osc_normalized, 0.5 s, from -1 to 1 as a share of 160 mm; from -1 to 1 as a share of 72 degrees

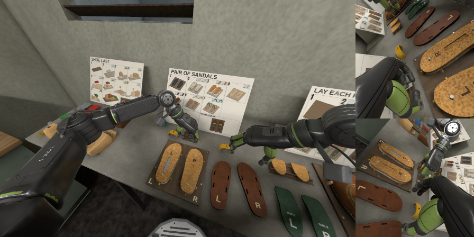R 328 -206 1045, 5 -1 -100, 47 88 2, 74, tips 15 2 124, 24 91 125, 6 91 126, -10 41 66, -22 40 59. L 453 -12 946, -1 2 -100, 24 97 1, 9, tips 18 -30 106, 18 -64 108, 6 -43 74, -10 -40 66, -21 -39 59. Base. Head 4 42. Camera 105 4 1398, 73 6 -68, 8 -100 0

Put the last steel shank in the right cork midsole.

[0.001, -0.002, -0.003, 0.000, 0.000, 0.000, -0.55, 0.000, 0.000, 0.000, 0.000, 0.000, 0.000, 0.000, 0.000, 0.000, 0.000, 0.000, 0.000, 0.000, 0.000, 0.000, 0.278, -0.257, -0.072, -0.007, 0.000, -0.010, 0.82, 0.000, 0.000, 0.000, 0.000, 0.000, 0.000, 0.000, 0.000, 0.000, 0.000, 0.000, 0.000, 0.000, 0.000, 0.000, 0.000, 0.000, 0.000, 0.000, 0.000]
